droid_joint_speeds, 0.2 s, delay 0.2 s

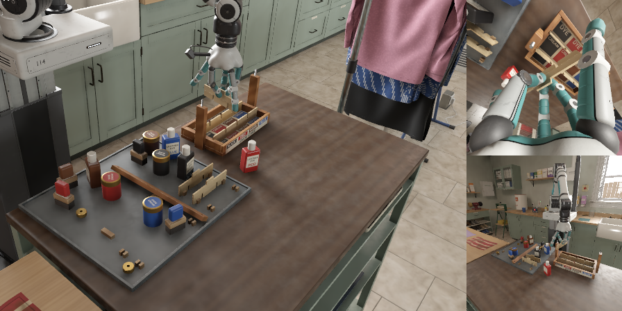R joints -30 34 98 0 48 -47, 540 282 1067, 0 0 -100, 21 98 0, 2, tips 0 -9 146, 95 -31 143, 6 7 147, -6 7 147, -90 -29 145. Torso joints 822. Base. Camera 1215 -725 1683, -43 70 -57, 82 57 9

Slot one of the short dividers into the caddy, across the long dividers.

[-0.07, 0.29, -0.01, 0.03, -0.29, -0.16, 1.00, 0.000, 0.000, 0.000, 0.000, 0.000, 0.000, 0.000, 0.000, 0.000, 0.000, 0.000, 0.000, 0.000, 0.000, 0.000, 0.000, 0.000, 0.000, 0.00]
